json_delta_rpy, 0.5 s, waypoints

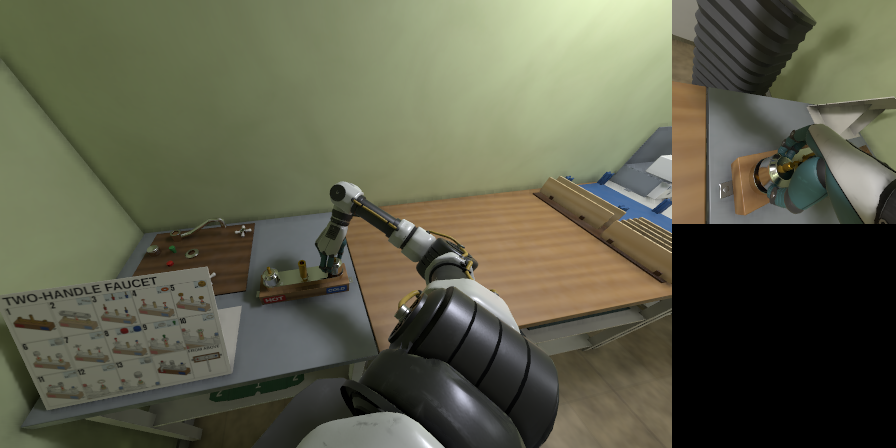R 353 -398 111, 0 0 -100, -17 99 0, 44, tips 15 17 125, 24 76 125, 7 76 125, -10 43 56, -22 42 51. Base. Head -48 42. Camera 47 -68 689, 50 -55 -67, -74 -67 0

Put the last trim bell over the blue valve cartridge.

{"arm": {"position": {"x": -0.1, "y": 0.5, "z": -10.3}, "rotation": {"roll": -0.1, "pitch": 0.0, "yaw": 0.0}, "grip": 0.51, "thumb": {"thumb_x": -0.1, "thumb_y": -3.3, "thumb_z": 0.0}, "index": {"index_x": 0.4, "index_y": 3.4, "index_z": 0.3}, "middle": {"middle_x": 0.0, "middle_y": 3.3, "middle_z": 0.0}, "ring": {"ring_x": -0.1, "ring_y": -0.7, "ring_z": -0.2}, "little": {"little_x": 0.4, "little_y": 0.0, "little_z": -0.1}}, "base": {"forward": -0.1, "left": 0.1, "turn_left": 0.0}, "head": {"pan": 0.1, "tilt": 0.0}}
